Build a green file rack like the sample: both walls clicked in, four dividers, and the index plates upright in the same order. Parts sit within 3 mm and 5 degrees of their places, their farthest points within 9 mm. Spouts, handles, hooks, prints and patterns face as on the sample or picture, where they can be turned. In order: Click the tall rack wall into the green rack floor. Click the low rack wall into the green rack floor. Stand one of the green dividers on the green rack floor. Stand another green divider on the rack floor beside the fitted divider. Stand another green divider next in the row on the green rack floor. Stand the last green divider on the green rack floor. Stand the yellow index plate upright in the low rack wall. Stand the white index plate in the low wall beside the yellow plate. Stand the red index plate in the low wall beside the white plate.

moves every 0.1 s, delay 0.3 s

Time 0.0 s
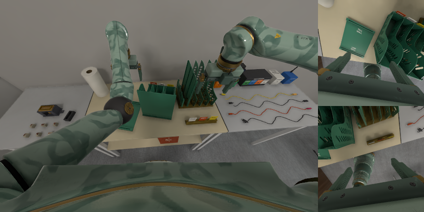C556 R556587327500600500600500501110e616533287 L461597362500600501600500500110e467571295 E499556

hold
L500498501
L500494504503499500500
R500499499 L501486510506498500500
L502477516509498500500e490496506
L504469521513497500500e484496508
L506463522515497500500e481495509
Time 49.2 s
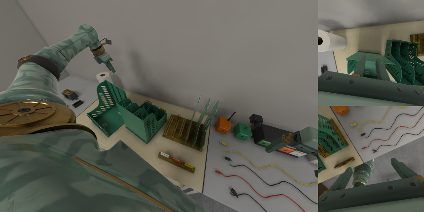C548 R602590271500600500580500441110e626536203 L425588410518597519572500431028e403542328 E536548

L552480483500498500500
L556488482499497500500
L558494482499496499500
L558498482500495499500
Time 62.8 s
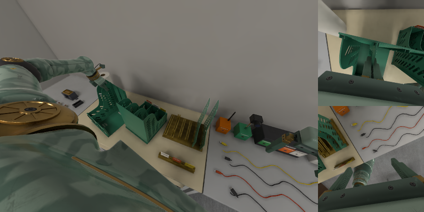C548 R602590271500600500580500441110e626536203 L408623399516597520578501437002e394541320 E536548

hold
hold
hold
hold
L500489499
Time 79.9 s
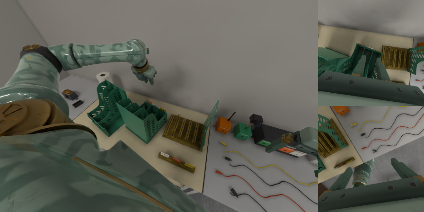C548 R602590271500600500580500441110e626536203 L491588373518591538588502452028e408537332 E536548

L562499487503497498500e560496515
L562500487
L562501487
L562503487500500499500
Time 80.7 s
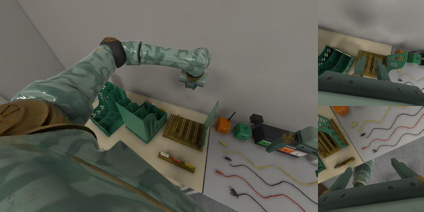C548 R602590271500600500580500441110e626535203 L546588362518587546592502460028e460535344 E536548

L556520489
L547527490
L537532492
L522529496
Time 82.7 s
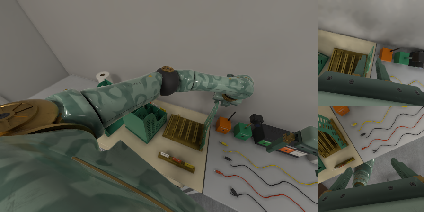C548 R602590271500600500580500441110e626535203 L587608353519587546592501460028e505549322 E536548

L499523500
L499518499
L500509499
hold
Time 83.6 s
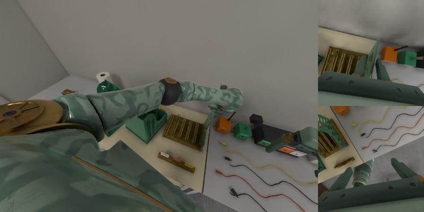C548 R602590271500600500580500441110e626536203 L587623354520586547592501460028e506557318 E536548

L500498500
L500493500
L500486500
L499479500
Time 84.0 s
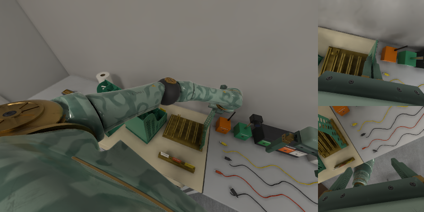C548 R602590271500600500580500441110e626536203 L587623354520586547592501460002e506557318 E536548

L499476499
L500479499
L500485500
L500491499
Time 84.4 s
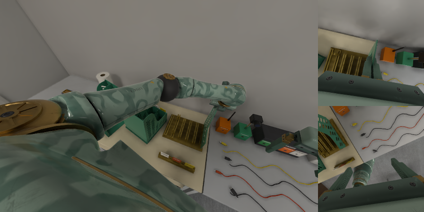C548 R602590271500600500580500441110e626536203 L587616354520586547592501460002e505554320 E536548

hold
hold
L499500500
L499498500
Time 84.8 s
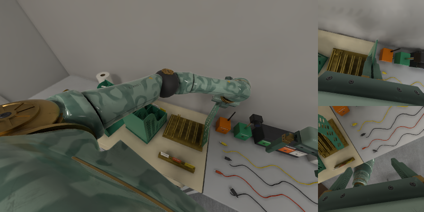C548 R602590271500600500580500441110e626536203 L587610354520586547592501460002e504551322 E536548

L499489500
L497478500
L491464501e489478514
L484453502e483471519
L475448503
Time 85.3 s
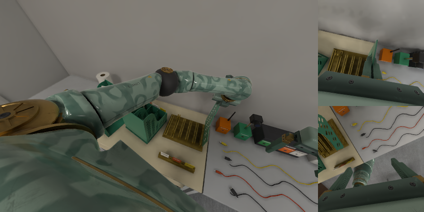C548 R602590271500600500580500441110e626536203 L586607354520586547592501460002e504550322 E536548

L466448505
L457451507
L452456508
L449461508
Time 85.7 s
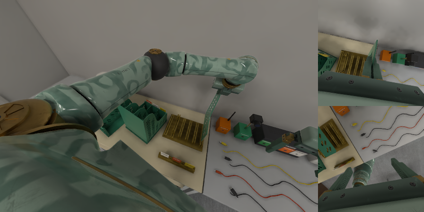C548 R602590271499600500580500441110e626536203 L578587355520586547591501460002e496539330 E536548

L446465509
L444468509
L442471509499501501500
L441474509499502501500
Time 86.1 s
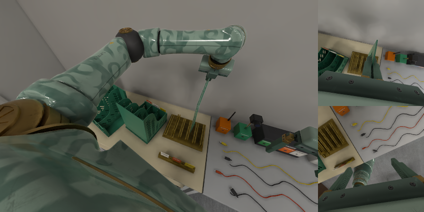C548 R602590271499600500580500441110e626536203 L557569358520586547591501460002e477528340 E536548

L441476509500503500500
L440478509500503500500
L439480509499503501500
L439481509499504500500
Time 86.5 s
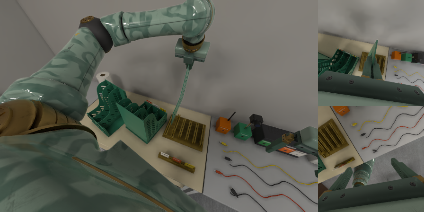C548 R602590271499600500580500441110e626536203 L532557363521586546590501457002e452522343 E536548

L438482509500504500500
L438483509500504500500
L438485509500505500500
L438486508500505500500
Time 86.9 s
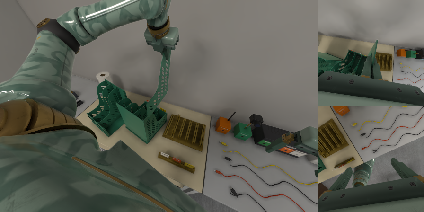C548 R602590271499600500580500441110e626536203 L505548367524586544588500452002e426523339 E536548

L437488508499504500500
L437490509499504500500
L436493509500504500500
L436499509500504500500
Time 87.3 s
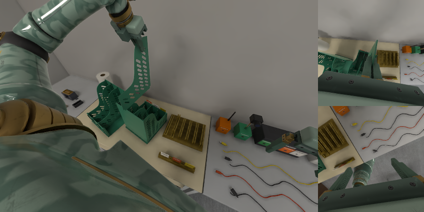C548 R602590271500600500580500441110e626536203 L479542371527586543584500445002e405528329 E536548

L438507508500503501500
L447518507500502501500
L460526506500501500500
Re500500499 L476527503e489512482
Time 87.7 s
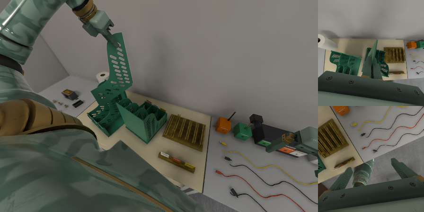C548 R602590271500600500580500441110e626536203 L451541376530586540580500440002e390533315 E536548

L489522501
L498511500
L500503499
hold
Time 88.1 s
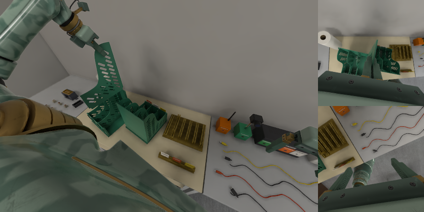C548 R602590271500600500580500441110e626535203 L436551378531586540579500439002e383538304 E536548

hold
hold
L500499500500501500500
L500501500
L500506499499501500500
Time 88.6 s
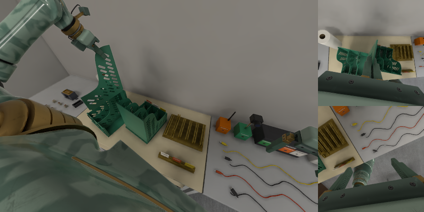C548 R602590271500600500580500441110e626535203 L436553378531586540579500439002e382539303 E536548

L499509499
L500509500
L500508499
L500508499
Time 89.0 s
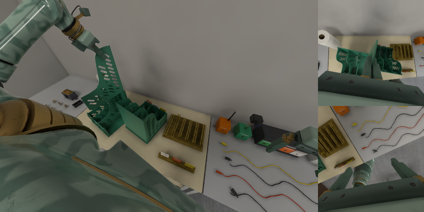C548 R602590271500600500580500441110e626535203 L436554378531587539578500438002e382539303 E536548

L500511499
L499516499
L499524499
L500532499e497509491
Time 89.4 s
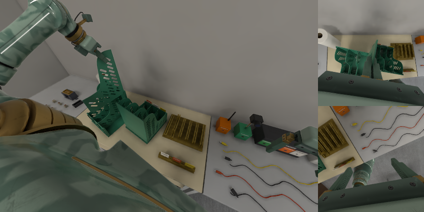C548 R602590271500600500580500441110e626535203 L436559378531587539578500438002e381540301 E536548

L500539499
L500544500
L499548499
L500547499e499506496
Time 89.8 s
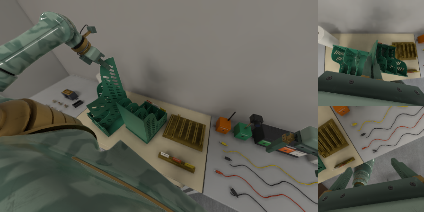C548 R602590271500600500580500441110e626535203 L436570378531586539578500438002e380543298 E536548

L500540499e500507498
L499530499
L499518499
L500507499
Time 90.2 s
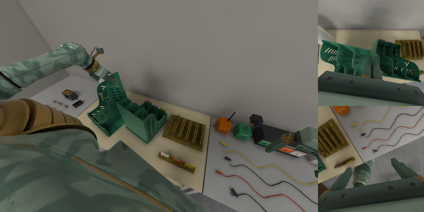C548 R602590271500600500580500441110e626536203 L436590378531586539578500438002e379545295 E536548

hold
hold
hold
hold
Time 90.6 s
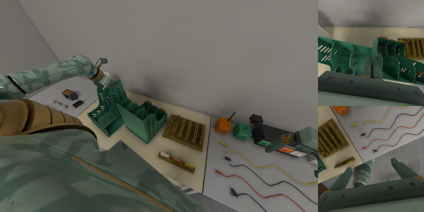C548 R603590271500600500580500441110e626536203 L436600378531586539578500438002e379546296 E536548

hold
L500499499
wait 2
L501501500
L501503500501500500500
L501506500
L500508499
L500511499
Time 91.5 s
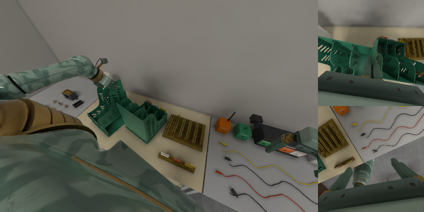C548 R602590271500600500580500441110e626536203 L436600378531587539578500438002e379546296 E536548

L500515500
L500524500
L500532499
L500535499
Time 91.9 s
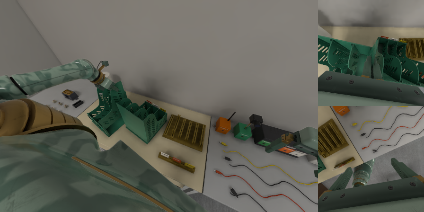C548 R603590271500600500580500441110e626536203 L436604378531586540578501438002e379546296 E536548

L500533499e506493515
L500524499e505491513
L500515499500500500526e504495509
L500506499
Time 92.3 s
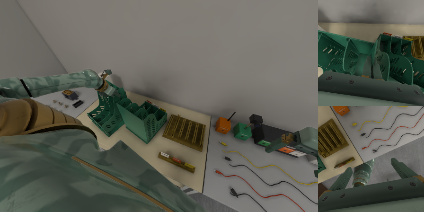C548 R602590271500600500580500441110e626536203 L436617378531586540578501438002e381545299 E536548

hold
hold
hold
hold
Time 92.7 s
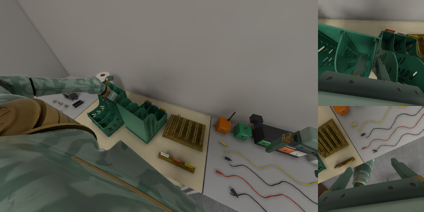C548 R602590271500600500580500441110e626536203 L436624378532586540578500438028e382543303 E536548

L500489500
L500477500
L501462499
L505452496499501501500
L518454485499505503500e496499491
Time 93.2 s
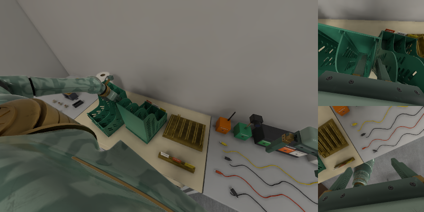C548 R602590271500600500580500441110e626536203 L436623378532586540578500438028e382543302 E536548

L533463474498509506500e500498501
L544480467497513509500e506497514
L550497461497517512500
L551505459497520513500
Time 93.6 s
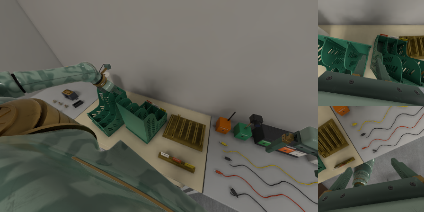C548 R602590271500600500580500441110e626536203 L440605375531587539576502435028e379542297 E536548

L551507458496521514500
L551507459495522514500
L550507459495523514500
L550507458496523515500e559494554
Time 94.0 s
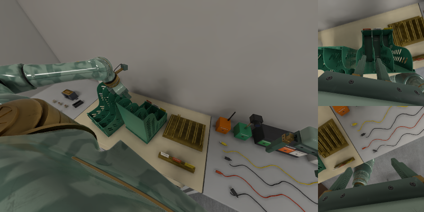C548 R602590271500600500580500441110e626536203 L460600359524593529558510419028e384539307 E536548

L549507459496523515500e572490551
L548506459496523515500
L548507459495523515500
L548510458495522514500
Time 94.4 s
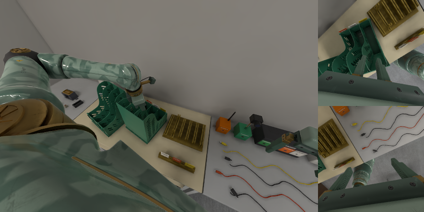C548 R602590271500600500580500441110e626536203 L482604340510598517524515404028e405537330 E536548

L547513458496520513500
L546516459497518511500
L546520460497516509500
L545526461497512507500
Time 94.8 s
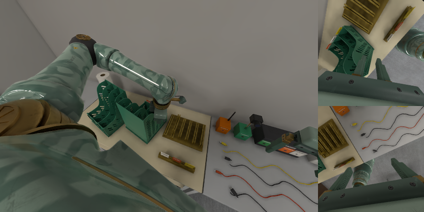C548 R602590271500600500580500441110e626535203 L502607322491599511487510401028e443533344 E536548

L543531464498507504500
L540537467499504501500
L536544470e539540471
L531551475e527546471
